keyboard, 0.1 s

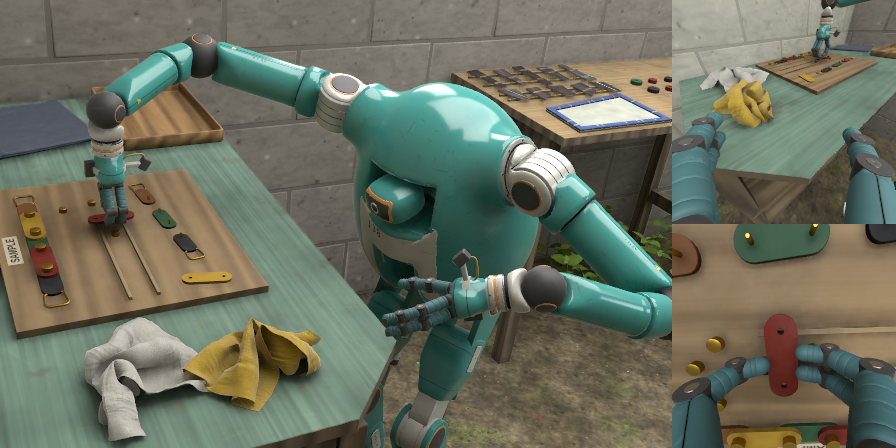R -389 814 1454, 0 100 -1, 46 -1 -89, 25, tips 0 -23 130, 12 19 131, -12 19 131. L 173 746 1119, -92 33 19, 23 8 97, 126, tips 0 75 145, 12 -74 147, -12 -74 147. Base. Camera 850, 4 48 88, 100 -9 0

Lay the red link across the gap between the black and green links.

R> d8 r5 w1 q5 x15
